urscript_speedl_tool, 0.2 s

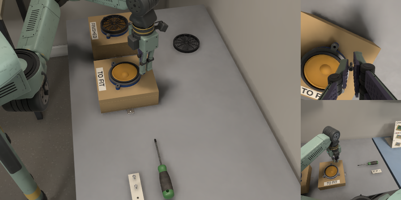R -19 732 756, 0 100 0, 58 0 -81, 8. Base. Camera 873, 0 77 64, 100 0 0

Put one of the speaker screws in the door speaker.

speedl(in_tool([0.092, -0.121, 0.030, 0.01, -0.01, -0.33]), a=5)
rq_move(241)
set_base([0.000, 0.000, 0.00])
